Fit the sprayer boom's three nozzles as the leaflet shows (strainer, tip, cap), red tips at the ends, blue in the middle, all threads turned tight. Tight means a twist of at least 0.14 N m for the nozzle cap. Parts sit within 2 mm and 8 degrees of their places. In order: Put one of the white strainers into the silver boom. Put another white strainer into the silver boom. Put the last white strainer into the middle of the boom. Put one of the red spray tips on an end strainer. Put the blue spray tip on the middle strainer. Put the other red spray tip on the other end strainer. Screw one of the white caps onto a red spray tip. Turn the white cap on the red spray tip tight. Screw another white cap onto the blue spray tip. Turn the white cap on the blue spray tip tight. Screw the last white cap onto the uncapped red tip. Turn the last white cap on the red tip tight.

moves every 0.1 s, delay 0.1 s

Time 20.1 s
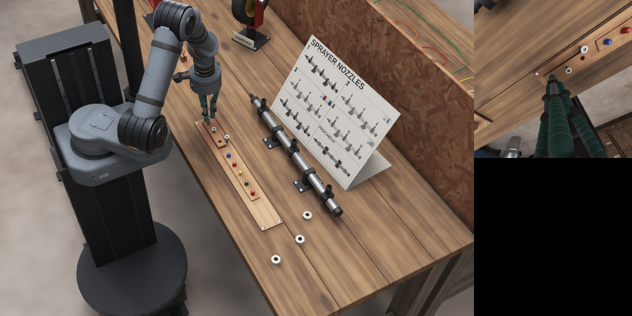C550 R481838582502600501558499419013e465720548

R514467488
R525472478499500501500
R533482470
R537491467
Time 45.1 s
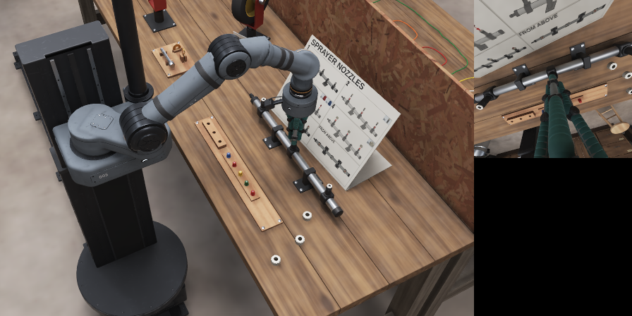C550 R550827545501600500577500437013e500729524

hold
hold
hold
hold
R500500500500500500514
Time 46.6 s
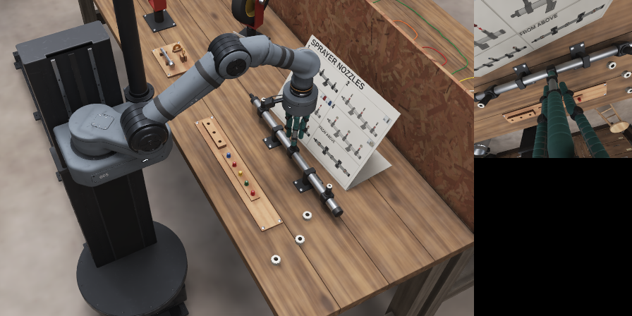C550 R550824545500600500578500437027e500728524

R470498495500498500500
R460507493500497500500
R455513492500496501500
R453516492500496501500
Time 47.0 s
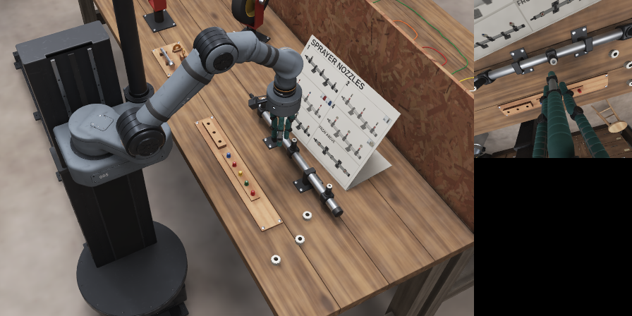C550 R539824543501600500579500439027e492721521

R452516492500496501500
R452516492500496501500
R455515492500497501500
R461515493500497501500
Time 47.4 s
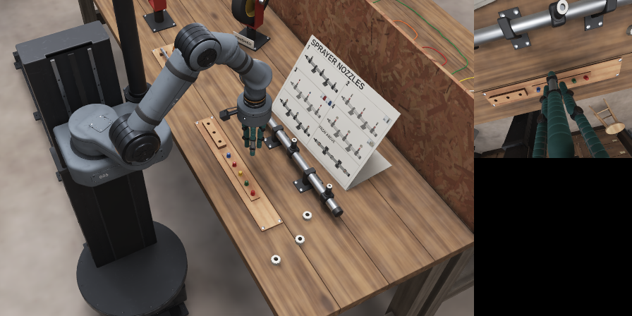C550 R518831540501600500583499444027e482716518

R468516495500497501500
R480517497500498501500
R491517499500499501500
R497511499500499501500
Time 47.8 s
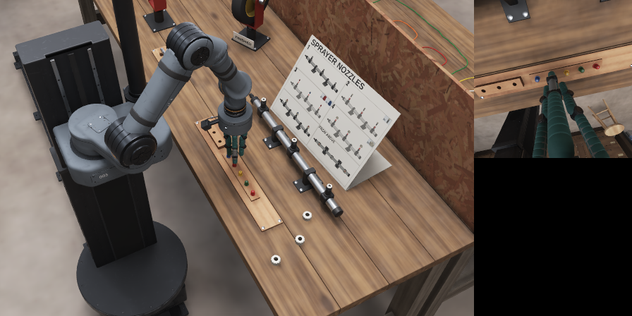C550 R504839538501600500585499447027e477716518

hold
hold
hold
R501506501
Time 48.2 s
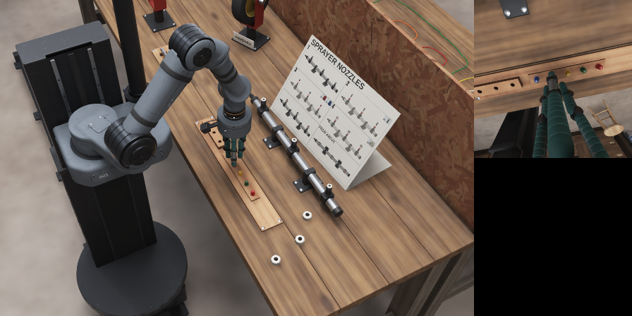C550 R503841538500600500586500448027e478717519

R501511502
R500512501
R499510500
R500507500
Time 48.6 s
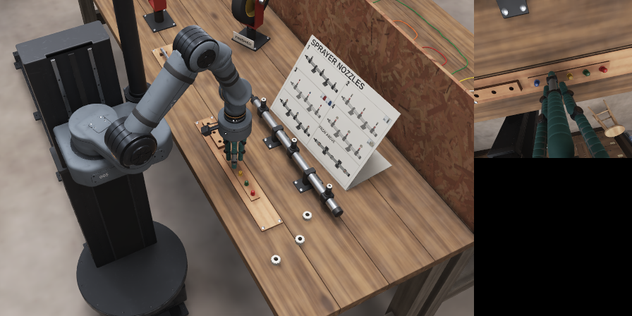C550 R503845538500600500586500448027e480720520

R500505500
hold
hold
R500500500500500500481
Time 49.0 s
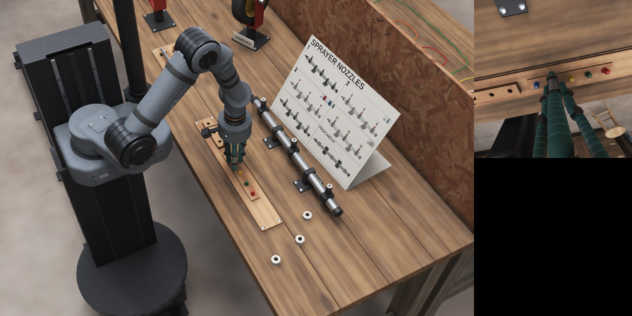C550 R503847538500600500586500448027e481721521

hold
hold
hold
hold
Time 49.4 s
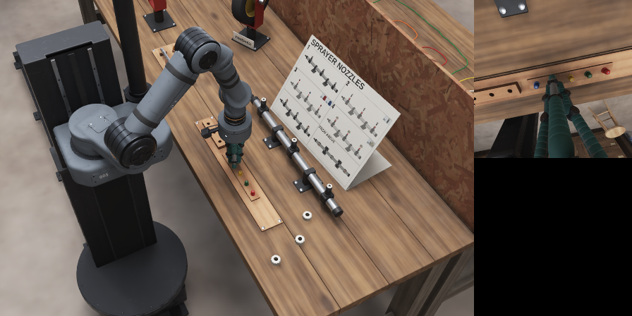C550 R503847538500600500586500448013e481721521

hold
hold
R500500500500500500497
hold
hold
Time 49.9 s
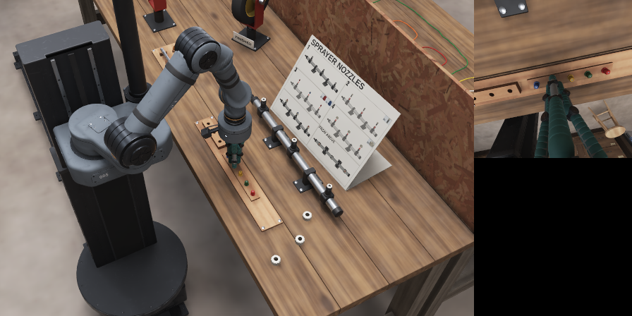C550 R503847538500600500586500448011e481721521

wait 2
R500492500
R500482500
R500474501
R501470503
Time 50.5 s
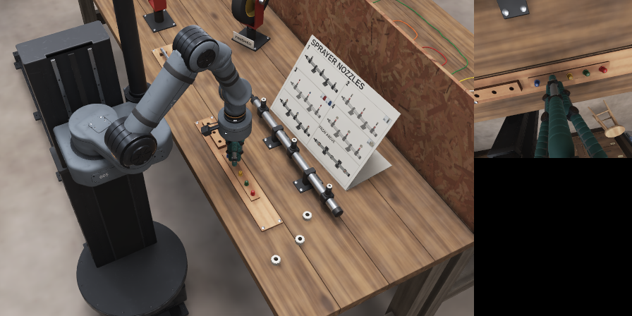C550 R504843538500600500586500448011e479719520

R507469513
R513470525
R517476535
R520482540
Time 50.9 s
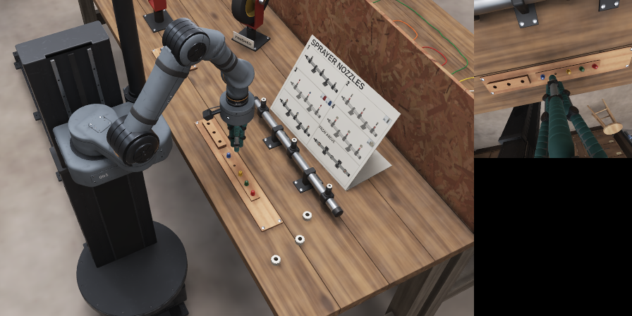C550 R505831542500600500586500448011e475712519

R521486543
R522486543
R521486543
R521487542
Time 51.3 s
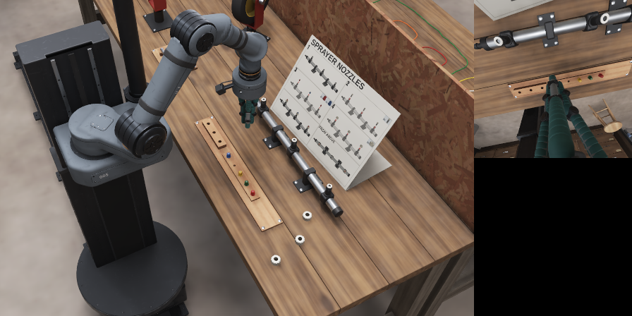C550 R514823559499600500586500448011e479714530

R520488541
R520489540
R518494535
R515499530
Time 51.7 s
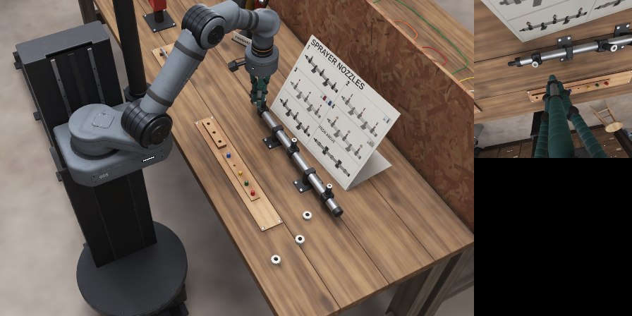C550 R524817579499600500586501448011e485720543

R511503523
R508506516
R505504508
R502501503
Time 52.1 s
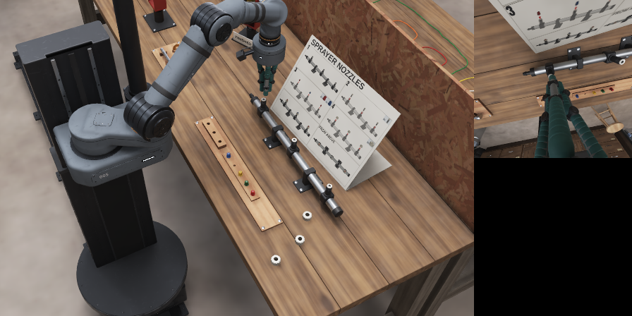C550 R528817589499600499586500448011e489725551

hold
hold
hold
R499502500
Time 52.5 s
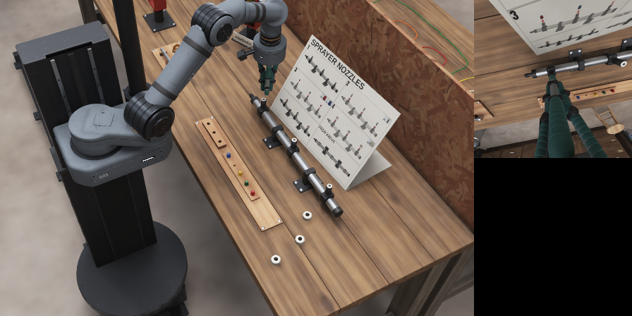C550 R529818591500600500586500448011e489726552

R498504499
R498505499
R498504500
R498504500
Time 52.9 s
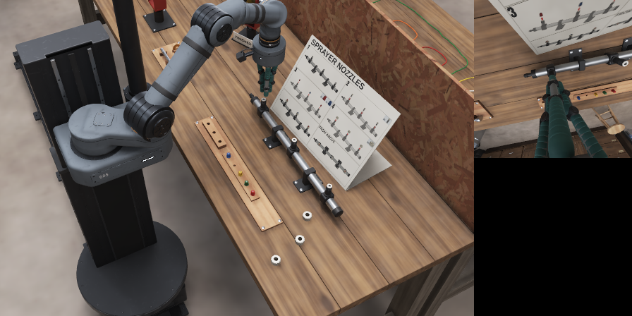C550 R529819590500600500586500448011e489726552

R498504499
R498505499
R498504499
R498504500
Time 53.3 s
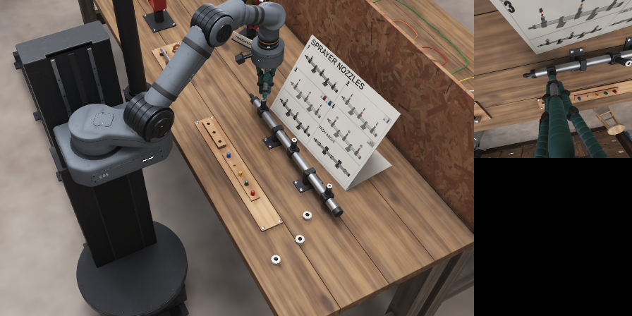C550 R528821590500600500586500448011e489726552

R498504500
R499504499
R500503499
R500502500
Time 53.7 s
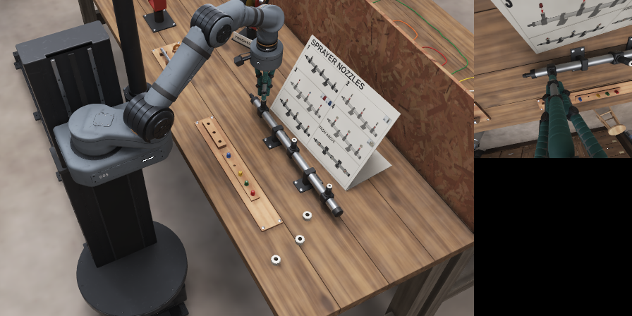C550 R527823590500600500586500448011e489727551

R500502500
R500502500
R500502500
R500503500
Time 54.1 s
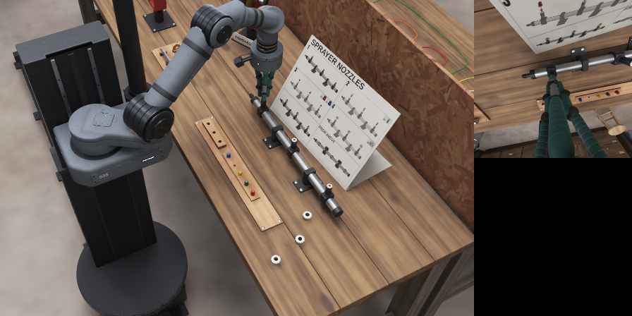C550 R527824590500600500586500448011e489727552

R500503500
R500500500
hold
hold
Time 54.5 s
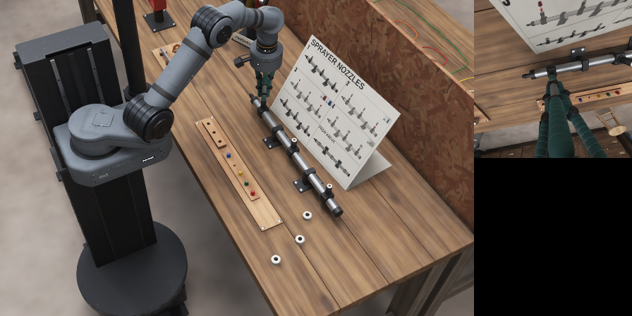C550 R527824590500600500586500448011e489727552

hold
hold
hold
R500500500500500500515
hold
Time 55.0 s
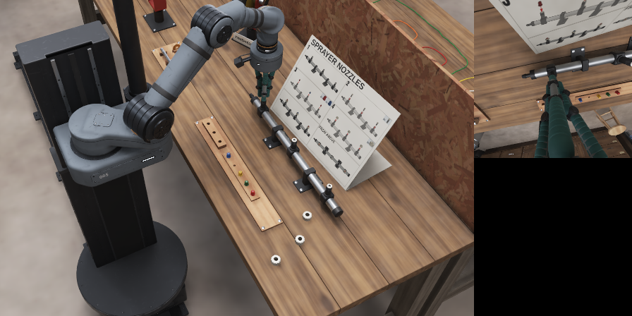C550 R527824590500600500586500448011e489727552

hold
hold
hold
hold
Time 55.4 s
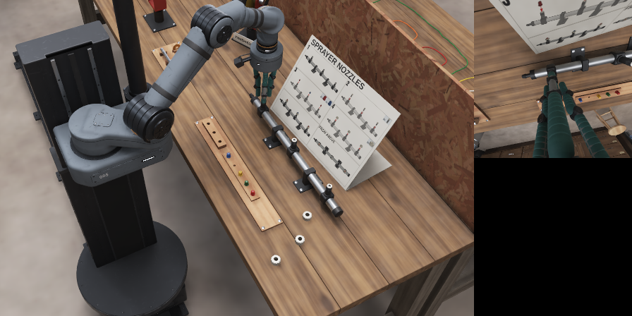C550 R527824590500600500586500448026e489727552

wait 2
R500491500
R499483499
R494480492500501500500
R488485482500502500500
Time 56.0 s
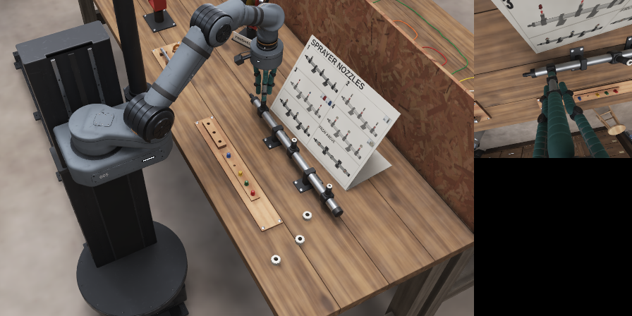C550 R527820590500600500586500448026e488725551

R481497471500503500500
R476509463500503500500
R473515460500503501500
R473517460500503501500
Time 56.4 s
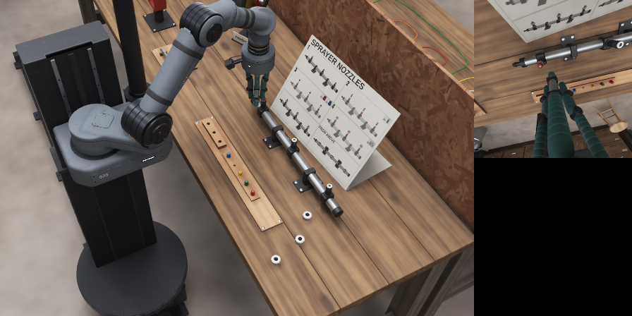C550 R521818580501600500584500445026e482718541

R473518460500503501500
R473517460500503501500
R474518461499503501500
R475519464499503501500
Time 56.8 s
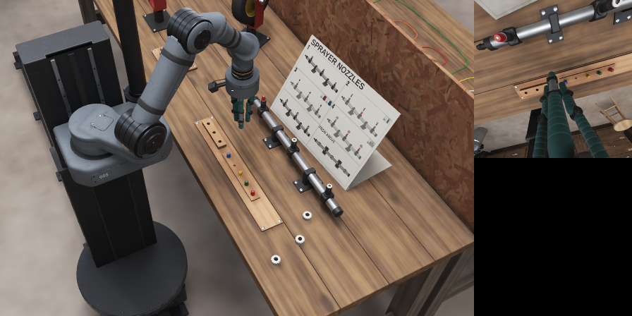C550 R508826561501600501581500441026e476714529

R480521471500503501500
R486523480500503500500
R493523489
R498519497500501501500
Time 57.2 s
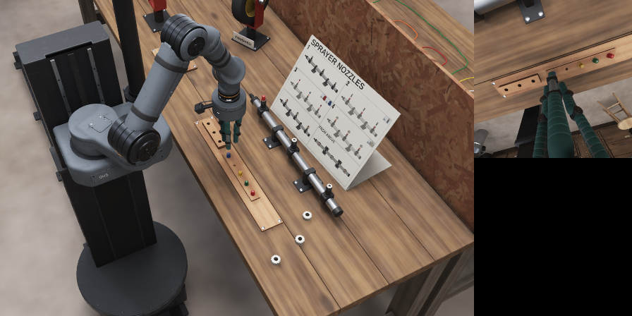C550 R499834549500600501579500438026e473714524

R500511500500501501500
hold
hold
hold
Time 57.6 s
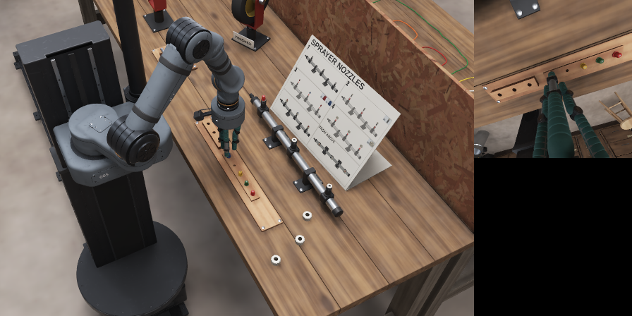C550 R498841547500600500577500437026e476717525

R501505501
R501511502
R501512501
R500510500
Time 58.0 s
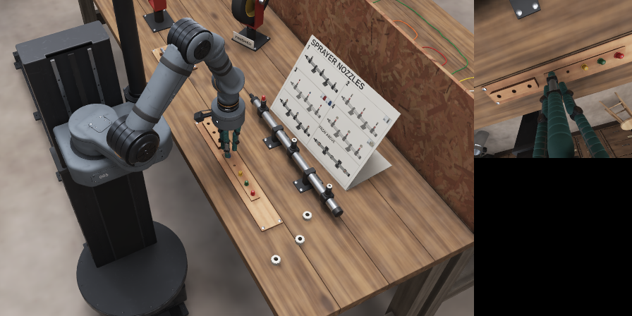C550 R499843547500600500577500437026e477719527

R500507500
R500505500
R500503500
R500501500
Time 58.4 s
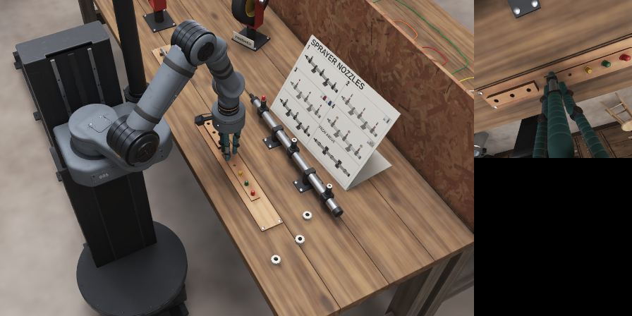C550 R499847548500600500577500437026e478721528

hold
R500500500500500500482
hold
hold
hold
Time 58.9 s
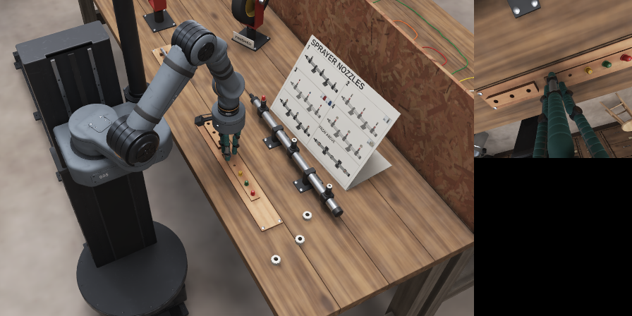C550 R499847548500600500577500437021e479721528

hold
hold
hold
hold
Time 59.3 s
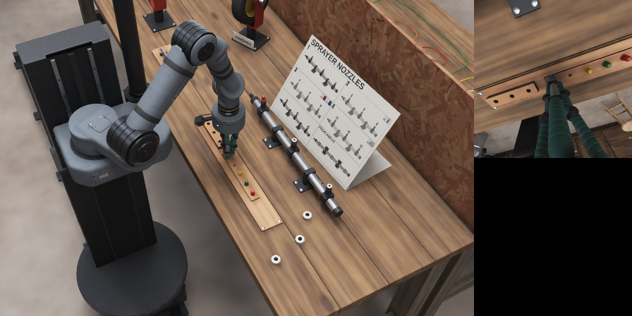C550 R499847548500600500577500437010e479721528

R500491500
R500481500
R502472500
R506467500
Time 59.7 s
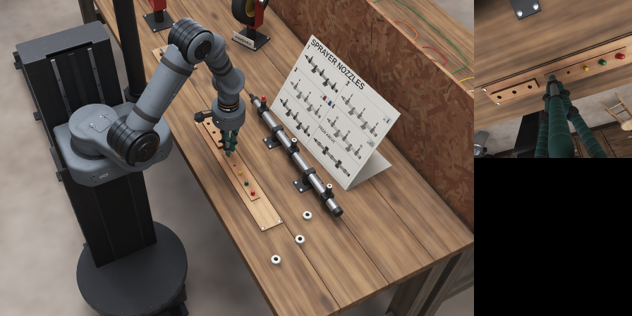C550 R499842548500600500577500437010e477719526

R519466500
R533469499
R543476499
R548481499
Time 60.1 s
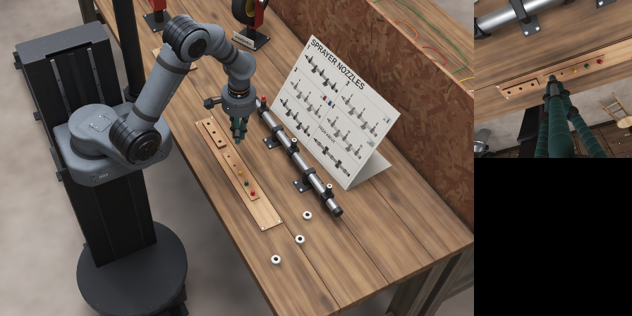C550 R509827547500600501577500437010e475712521

R550484499
R551484499
R550485499
R548487499
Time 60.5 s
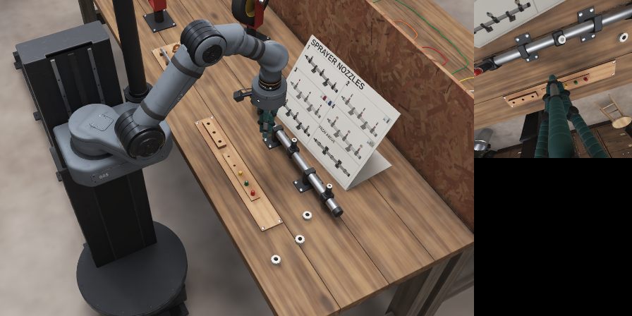C550 R530820547499600500577501437010e485716521

R543492499
R538497499
R530503499
R521506499
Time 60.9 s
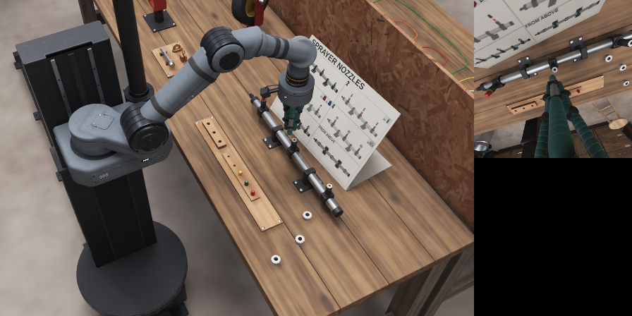C550 R546816546499600500577501437010e496723524

R511504499
R504501500
hold
hold
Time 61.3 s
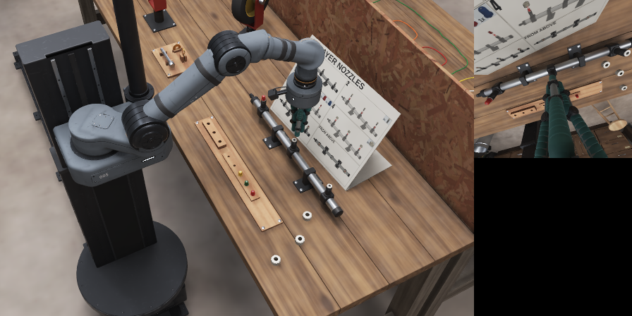C550 R552818546500600500577500437010e500727525

R500501500
R499502500
R499503500
R499504500
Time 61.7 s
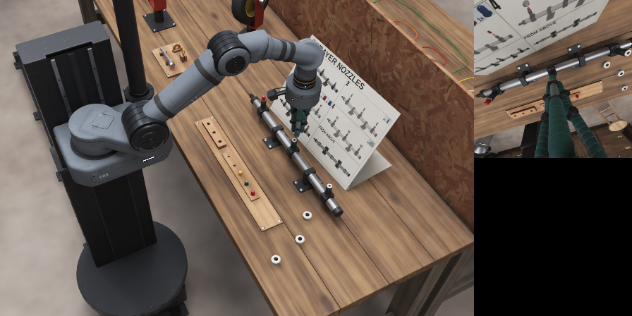C550 R552819546500600500577500437010e500727525

R498505499
R498505499
R498504499
R498504499
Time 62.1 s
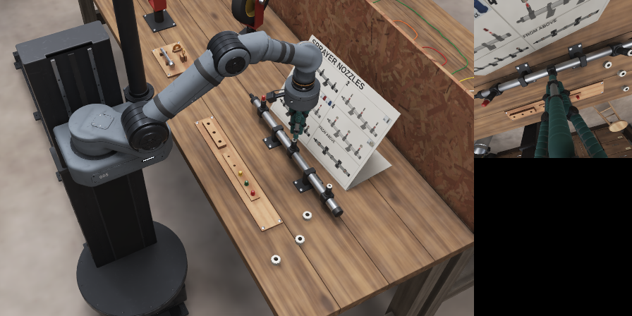C550 R551821546500600500578500437010e500727525

R499504499
R498504499
R498504500
R499503500
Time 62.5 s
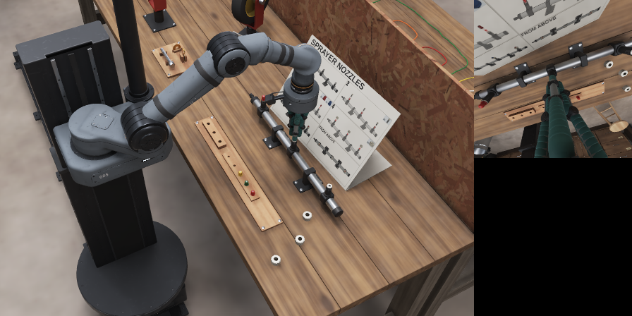C550 R550822545500600500577500437010e499727524

R500503500
R500503500
R500502500
R500502500
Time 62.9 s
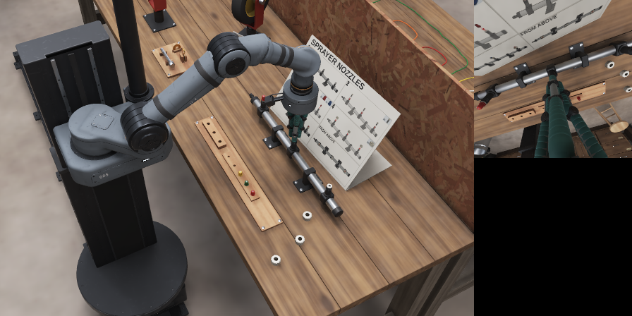C550 R550824545500600500577500437010e500728524

R500502500
R500502500
R500503500
R500500500
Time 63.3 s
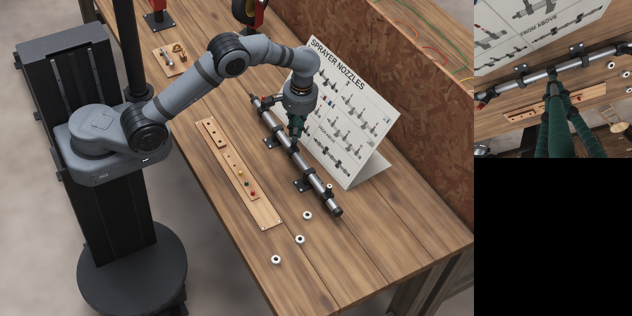C550 R550824545500600500577500437010e500728524

hold
hold
hold
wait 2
R500500500500500500515
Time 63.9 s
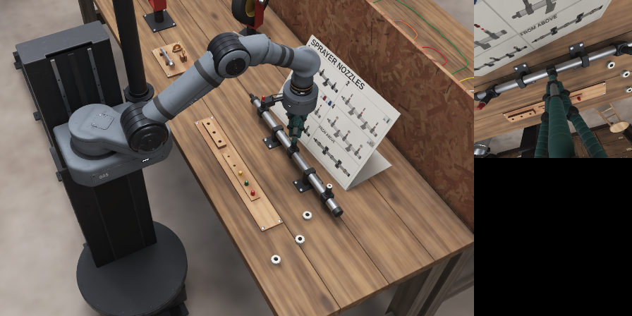C550 R550824545500600500577500437010e500728524

hold
hold
hold
hold
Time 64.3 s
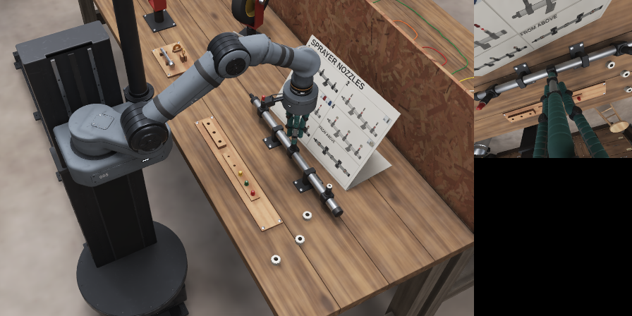C550 R550824545500600500577500437026e500728524

hold
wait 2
R500492500
R499483499
R493480493500503500500
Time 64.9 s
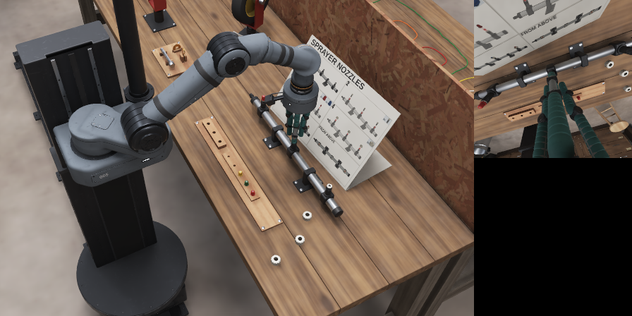C550 R550822545500600500577500437026e499727524

R486484486500506499500
R478497476500508499500
R472509470500510499500
R469515467500511499500
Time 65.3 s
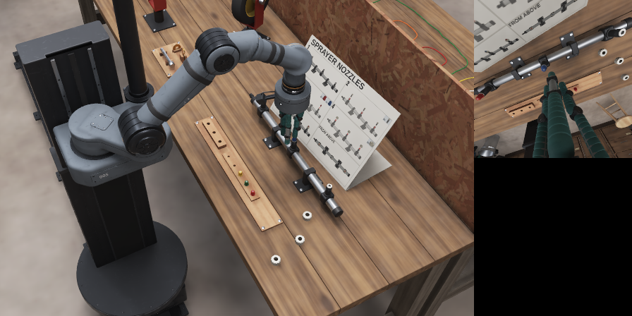C550 R543818537502600500571499430026e493720519

R468517466501510500500
R468517466501510500500
R468518466500511500500
R469518467500510500500
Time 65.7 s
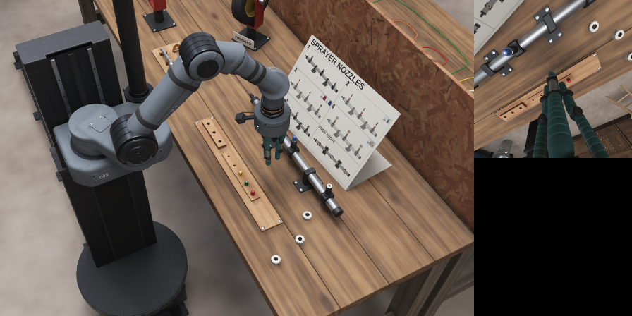C550 R531824525503600501560498420026e484715508

R472519470500509499500
R478522476500509499500
R485523484500508500500
R493522492500506500500
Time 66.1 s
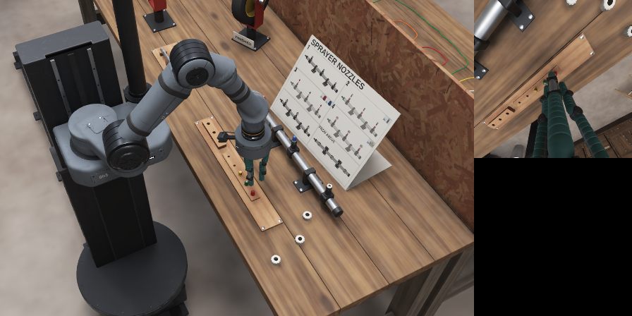C550 R518835511505600500546498411026e479714501

R499519497500504500500
R500511500
hold
hold
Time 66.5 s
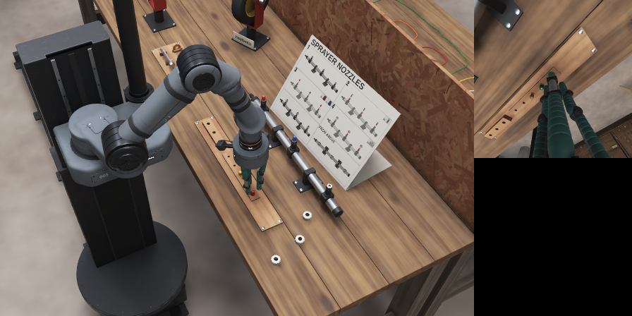C550 R517841510505600500542498409025e483718500

hold
R501505500
R502510500
R502511500
R501510500
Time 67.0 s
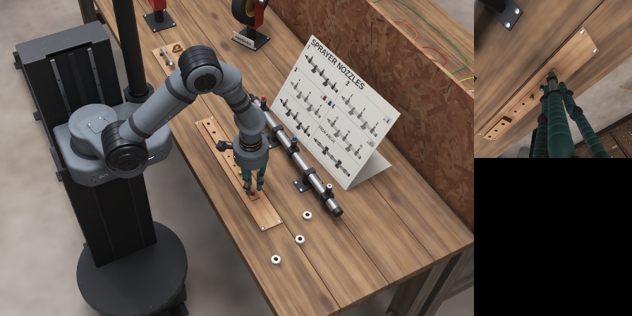C550 R517843510505600500542498409025e484719501

R500508500
R500505500
R500502500
hold
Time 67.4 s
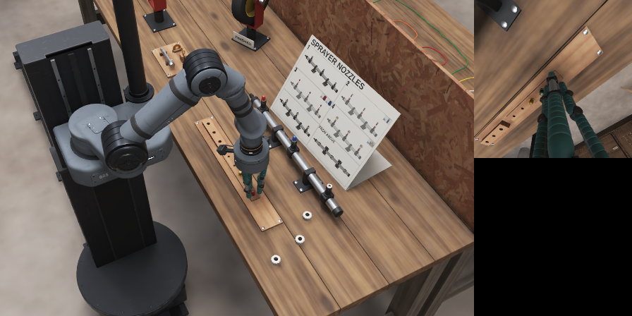C550 R518847510505600500542498409026e486722501

R500500500500500500482
hold
hold
hold
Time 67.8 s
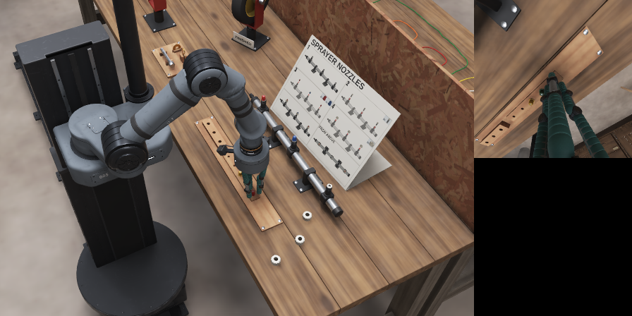C550 R518847510505600500542498409019e486722501

hold
hold
hold
hold
